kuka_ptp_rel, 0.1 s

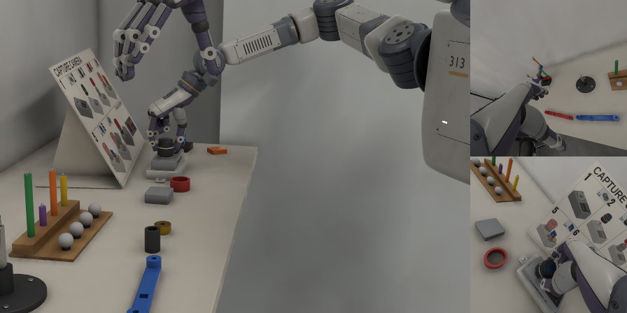R joints 51 106 -73 93 103 -32 -4, 405 -648 75, 0 1 -100, 98 -19 -1, 20, tips 14 23 124, 15 71 125, 6 45 63, -10 42 56, -22 41 51. L joints 111 8 -84 73 -106 89 -116, 624 -37 346, 0 0 -100, -100 0 0, 96, tips 15 12 123, 21 -106 124, 4 -106 125, -13 -107 122, -28 -104 102. Torso joints 678. Camera 889 675 447, -43 -86 -27, -90 44 4

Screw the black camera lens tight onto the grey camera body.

R: PTP_REL {A1 -0.94, A2 0.01, A3 1.11, A4 1.93, A5 -9.35, A6 -2.03, A7 13.91}
R: GRIP(4.3)
